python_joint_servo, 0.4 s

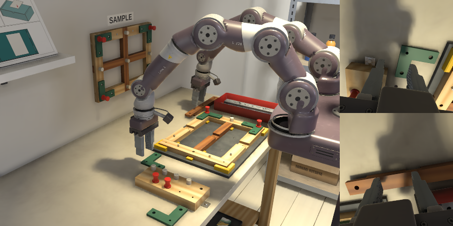R joints 2 59 3 75 0 35 -1, 590 -206 41, 12 -1 -99, 0 -100 1, 52. L joints 18 34 38 68 0 41 -18, 491 329 60, -1 0 -100, 0 -100 0, 41. Torso joints 708. Base. Camera -147 1135 647, 51 -76 -40, -83 -56 2
right.servo_j([0.032, 1.037, 0.061, 1.313, -0.005, 0.605, -0.026])
right.gripper.move(0.052)
left.servo_j([0.313, 0.591, 0.663, 1.182, -0.004, 0.710, -0.312])
left.gripper.move(0.041)
torso.move(0.708)
base.move(0.000, 0.000, 0.000)

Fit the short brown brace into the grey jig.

right.servo_j([0.034, 1.031, 0.056, 1.315, 0.003, 0.660, -0.034])
